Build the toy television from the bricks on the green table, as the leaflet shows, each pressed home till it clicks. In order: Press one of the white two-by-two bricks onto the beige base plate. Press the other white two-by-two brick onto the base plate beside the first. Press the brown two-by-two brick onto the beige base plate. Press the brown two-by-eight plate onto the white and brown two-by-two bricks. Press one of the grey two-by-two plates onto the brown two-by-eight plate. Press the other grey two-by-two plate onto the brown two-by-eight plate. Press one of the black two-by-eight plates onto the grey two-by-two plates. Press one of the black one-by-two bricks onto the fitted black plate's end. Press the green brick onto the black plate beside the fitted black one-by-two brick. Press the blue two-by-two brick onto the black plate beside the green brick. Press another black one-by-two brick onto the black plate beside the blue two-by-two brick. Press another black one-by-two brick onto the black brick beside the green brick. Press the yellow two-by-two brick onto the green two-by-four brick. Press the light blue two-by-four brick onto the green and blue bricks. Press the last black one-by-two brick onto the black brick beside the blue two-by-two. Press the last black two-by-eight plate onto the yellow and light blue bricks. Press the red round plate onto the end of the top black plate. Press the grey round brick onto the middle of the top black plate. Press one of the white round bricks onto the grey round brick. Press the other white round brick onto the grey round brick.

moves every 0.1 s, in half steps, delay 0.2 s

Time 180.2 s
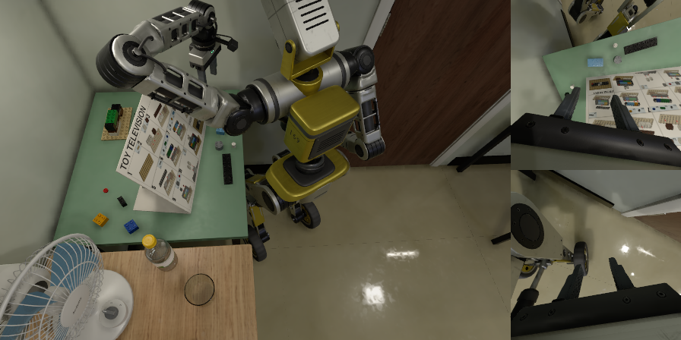C560 R592810453500600500574500567048e611712399 L470670432500600500461500408057e440602368

hold
hold
hold
Le512490496
Le529476493
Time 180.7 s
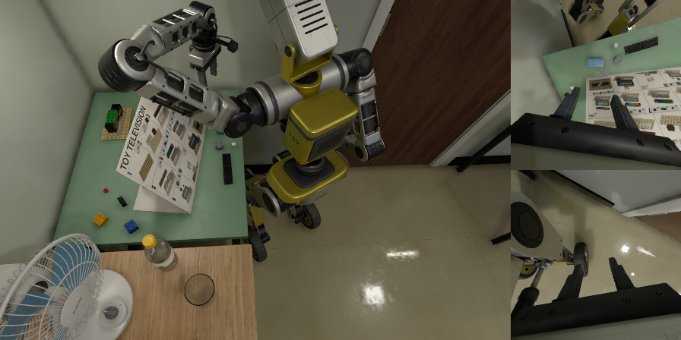C560 R592811453500600500574500567048e612713398 L470671432500600500461500408057e440603367

Le537470492
Le533474494
hold
hold
L490494490e486516485
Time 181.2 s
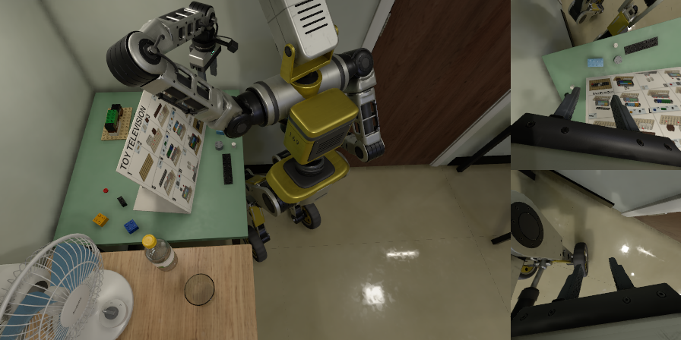C560 R592811453500600500574500567048e612713398 L470671432500600500461500408057e447598366

L475486480500498500500e470536469
L460480470501492498500e469544454
L449476462500484500500
L437470451499474502500
L427468444500464500500e498548430
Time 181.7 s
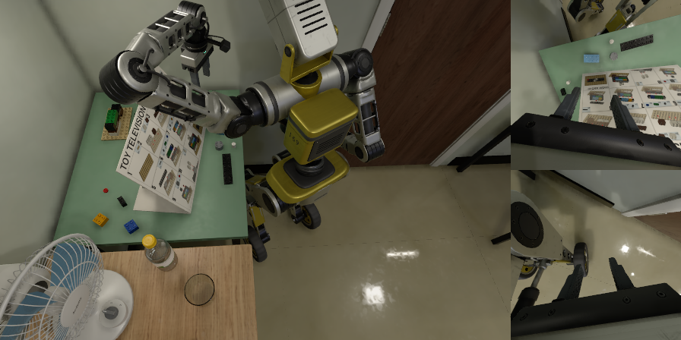C560 R592811453500600500574500567048e612713398 L463667427501600501465501406057e443604359

L419468441500454500500
L416470442499446502500
L414474442497444500500e506540453
L412480441497442500500e530510457
L410486440499442502500e543490459
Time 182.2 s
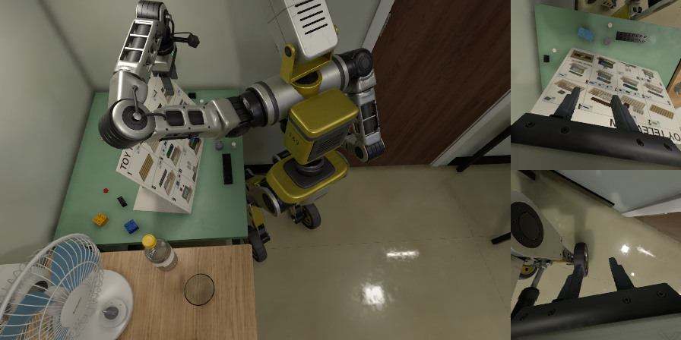C560 R592811453500600500574500567048e612713398 L442659412501600501504501400057e441618342

L413492437499442502500e541490465
L415502433499442502500e545482473
L418510428499444502500e542482478
L427518422499446502500e532494478
L432530419499446502500e528502478
